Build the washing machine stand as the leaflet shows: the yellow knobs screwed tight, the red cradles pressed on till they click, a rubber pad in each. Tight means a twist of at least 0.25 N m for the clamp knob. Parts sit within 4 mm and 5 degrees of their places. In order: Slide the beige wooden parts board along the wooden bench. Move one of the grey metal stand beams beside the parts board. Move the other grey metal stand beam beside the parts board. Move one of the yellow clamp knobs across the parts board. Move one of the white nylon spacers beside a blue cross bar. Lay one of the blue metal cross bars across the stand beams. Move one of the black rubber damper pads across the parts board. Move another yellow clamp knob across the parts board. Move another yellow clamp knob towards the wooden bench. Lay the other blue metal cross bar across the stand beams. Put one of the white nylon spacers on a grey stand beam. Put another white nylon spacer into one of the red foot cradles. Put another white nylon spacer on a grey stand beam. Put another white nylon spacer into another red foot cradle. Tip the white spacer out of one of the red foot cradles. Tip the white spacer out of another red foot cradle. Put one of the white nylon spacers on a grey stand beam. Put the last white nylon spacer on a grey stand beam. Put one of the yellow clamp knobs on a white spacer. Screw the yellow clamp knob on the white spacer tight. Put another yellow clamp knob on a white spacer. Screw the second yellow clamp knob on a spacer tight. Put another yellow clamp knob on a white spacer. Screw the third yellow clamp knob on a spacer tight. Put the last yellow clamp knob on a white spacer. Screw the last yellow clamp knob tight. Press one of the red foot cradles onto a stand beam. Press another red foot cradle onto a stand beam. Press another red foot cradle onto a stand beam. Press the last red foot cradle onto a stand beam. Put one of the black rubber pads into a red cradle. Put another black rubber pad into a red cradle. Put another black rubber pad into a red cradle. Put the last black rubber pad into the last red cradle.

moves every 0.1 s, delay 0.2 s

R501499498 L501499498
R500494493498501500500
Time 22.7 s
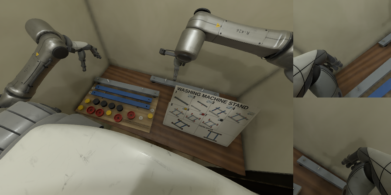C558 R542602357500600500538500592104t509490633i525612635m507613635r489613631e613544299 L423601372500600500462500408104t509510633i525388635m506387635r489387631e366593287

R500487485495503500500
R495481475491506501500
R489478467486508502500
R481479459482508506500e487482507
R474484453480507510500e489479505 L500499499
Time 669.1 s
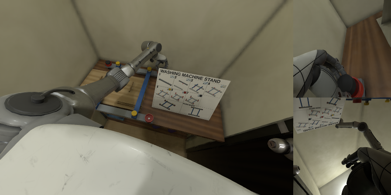C558 R571632212550418528441491580104t509490633i525612635m507613635r489613631e532604137 L532656419502600500403502477038t514477634i526423635m507424635r489453560e463603341

L499508499t500471492
L500508499t500471492
L500506499t500472492
Lt500472492
Lt500471492
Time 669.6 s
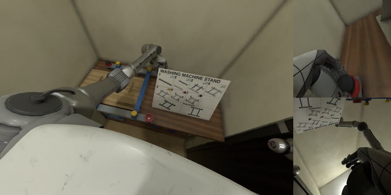C558 R571632212550418528441491580104t509490633i525612635m507613635r489613631e532604137 L533661418502600500403502477038t514477634i526423635m507424635r489453560e464604340

Lt500471492
Lt500471491
Lt500485497i499508498m500506498
L499501499t500500501i500501500m500501500
Lt500501500i500499500m500499500
L500499499
L500496499t500499499i500499500m500498500
L500492499t500500499i500499500
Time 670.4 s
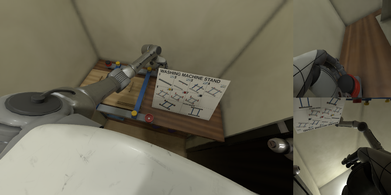C558 R571632212550418528441491580104t509490633i525612635m507613635r489613631e532604137 L533661419503600500403503477041t514480635i526422635m506423635r489453560e464604340

L495486498t499504500i500495500m500495500
L489480495500499500500t499508500i499491500m500492500r500502505
L475482491500497500500t499507500m500492500
L458491487500494500500t499503500i500496500r500501506
L445499483499492500500r500501506e454527477
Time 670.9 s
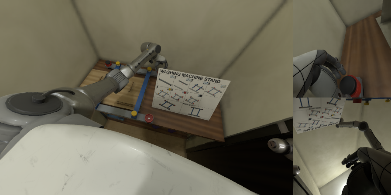C558 R571632212550418528441491580104t509490633i525612635m507613635r489613631e532604137 L531656418502600500403502477050t513483634i526416636m506417635r489454561e460605340

L438502481499491500500e452526473
L437502481499491500500r500502504e452522472
L437502481499491501500r500501502
L437502481499491501500
L437502481499492500500
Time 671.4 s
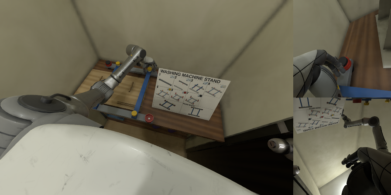C558 R571632212549418528441491580104t509490633i525612635m507613635r489613631e533604137 L504655410502600501407503464058t513486634i526412636m507412635r489456570e437618328

L437503480499492500500
L437502480499491501500
L437502480499491501500
L438502481499491501500e465503467
L438502481499491500500e468501466
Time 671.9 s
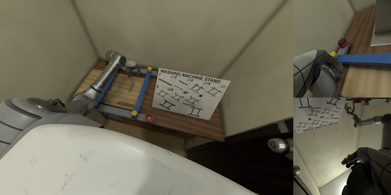C558 R571632212549418528441491580104t509490633i525612635m507613635r489613631e533604137 L472656401502600501414502450058t513486634i526412636m507412635r489457571e414623312

L438502480499491500500e469499466
L438501480500491501500
L439502481500491501500
L439501481500492501500
L439502481499492501500
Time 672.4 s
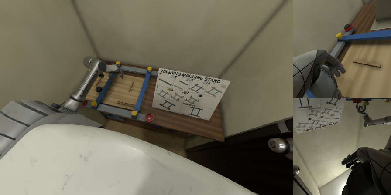C558 R571632213549418528441491580104t509490633i525612635m507613635r489613631e533604137 L440657391502600501423502436058t513486634i526412636m507412635r489457571e397623294

L442502482499492501500
L446502483499492501500e484493475
L457505486500494501500
L472509491500496501500
L486509495500497501500
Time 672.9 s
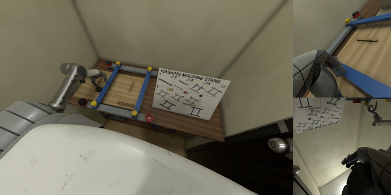C558 R571632213549418528441491580104t509490633i525612635m507613635r489613631e533604137 L409658382501600501433501426058t513486634i526412636m507412635r489457571e385619279

hold
L500501500
hold
L501499500
hold
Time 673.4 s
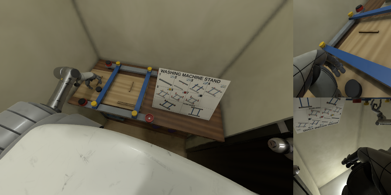C558 R571632213550418528441491580104t509490633i525612635m507613635r489613631e533604137 L401661380500600501437501423058t513486634i526412636m507412635r489457571e383619275

hold
L502499500
hold
L502499500
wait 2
L502509500
L502518500499500500500
